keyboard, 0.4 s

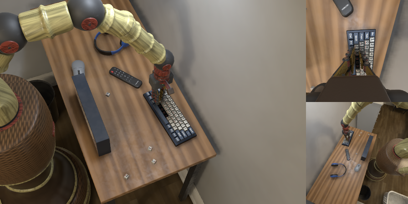R 95 1336 834, 0 100 0, 87 0 49, 15. Base. Camera 1401, 4 85 52, 100 -5 0

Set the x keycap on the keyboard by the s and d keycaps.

> a1 f6 q1 x1
